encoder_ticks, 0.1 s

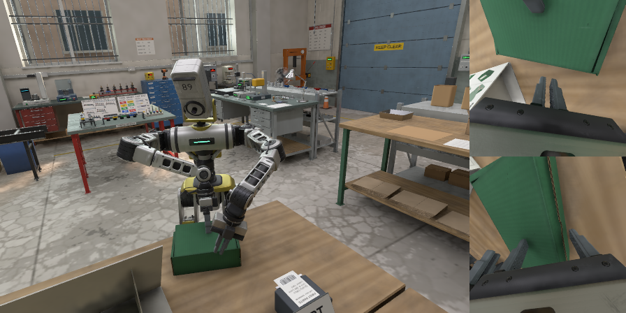R joints 103 9 -114 103 -100 66 3, 421 17 919, 28 2 -96, -96 -6 -28, 83. L joints 92 17 -108 54 -57 65 25, 579 58 930, -1 -40 -92, 7 91 -40, 10. Torso joints 421. Base. Camera 1354 93 1541, -94 4 -34, 6 100 -5
3215,2154,755,3223,910,2804,2086,83,3098,2240,820,2667,1404,2787,2331,10,421,0,0,2048

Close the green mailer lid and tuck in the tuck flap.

3197,2149,742,3220,892,2793,2096,82,3149,2247,806,2667,1372,2839,2295,14,420,0,0,2048
